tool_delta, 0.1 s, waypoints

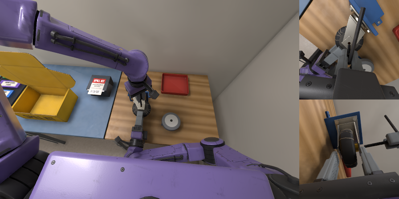R -47 591 238, 10 1 100, 0 -100 1, 49. L -43 483 282, 0 100 0, 85 0 53, 12. Base. Head 5 60. Camera 658, 0 87 49, 100 0 0

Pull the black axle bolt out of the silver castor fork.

R500500500500501500500 L500501490500500500488 B500500500 E500499
